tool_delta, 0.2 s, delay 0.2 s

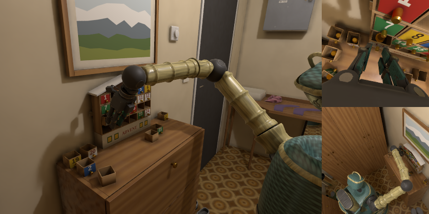R -185 322 762, -40 87 30, 59 0 81, 29. Camera 468, 1 32 95, 100 -3 0

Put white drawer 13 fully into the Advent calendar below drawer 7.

R521500512500500500500
